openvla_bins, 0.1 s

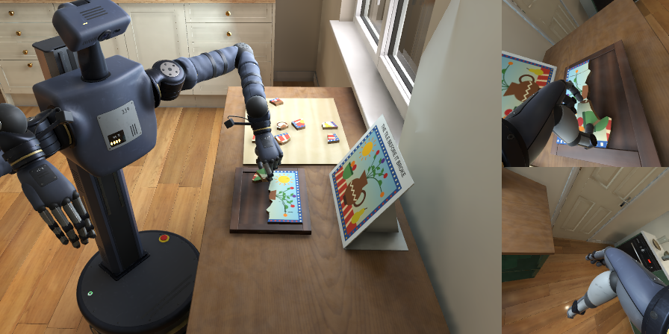R -357 108 814, 1 79 61, 77 39 -51, 96, tips 15 -12 123, 21 106 124, 4 106 125, -13 107 122, -28 104 102. L 45 26 1341, 1 79 61, -35 -57 74, 32, tips 16 -15 109, 16 -79 109, 7 -45 62, -10 -42 56, -22 -41 51. Base. Camera 891, -1 -79 -61

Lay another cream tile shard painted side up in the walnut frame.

128 128 128 128 128 128 255 128 128 128 128 128 128 128 128 128 128 128 128 128 128 128 126 133 127 128 135 133 45 128 128 128 128 128 128 128 128 128 128 128 128 128 128 128 128 128 128
